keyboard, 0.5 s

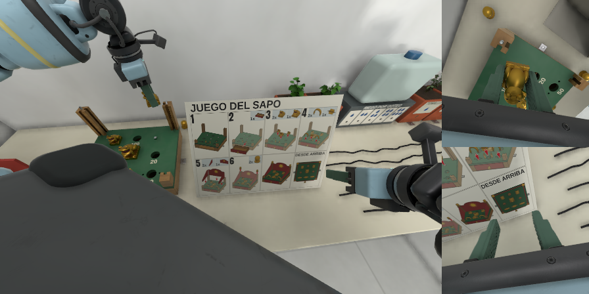R 295 317 166, 3 82 58, 100 0 -5, 49. L -211 266 400, 8 100 5, 41 1 -91, 32. Base. Camera 503, 0 78 62, 100 0 0

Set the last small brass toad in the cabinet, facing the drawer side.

L> a38 f30 s15 q33 x32
